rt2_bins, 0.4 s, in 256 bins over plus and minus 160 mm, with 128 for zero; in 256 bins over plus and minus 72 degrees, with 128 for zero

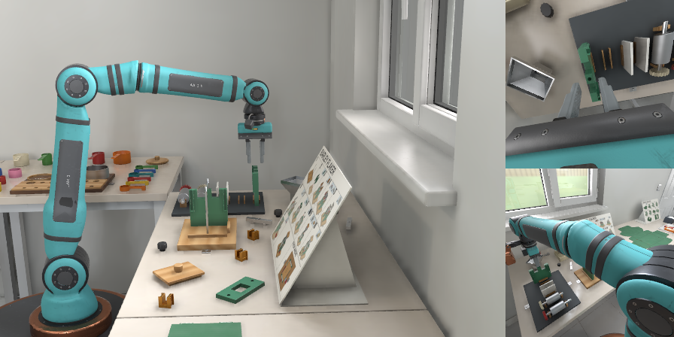R 622 298 146, 0 0 -100, -97 -26 0, 31. Camera 1094 -1551 586, -25 94 -24, 97 25 -2

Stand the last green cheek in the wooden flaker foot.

0 128 128 94 128 128 129 182
